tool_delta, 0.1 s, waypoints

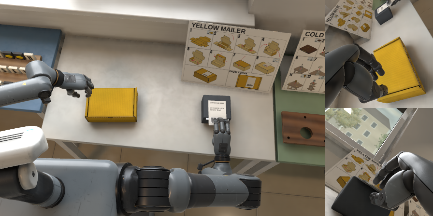R 241 1221 418, 2 42 91, 2 -91 42, 17, tips 17 30 123, 25 63 125, 6 63 125, -14 63 121. L -313 1121 509, 0 100 0, -97 0 -25, 20, tips 16 -29 124, 25 -65 124, 6 -65 124, -14 -66 121. Base. Camera 1298, 1 93 37, 100 -1 0

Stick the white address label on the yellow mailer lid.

R500499500500500500493t500503500i500495500m500495500r500495500 L499500500500500500499t500500500i500500500m500500500r500500500 B500500500
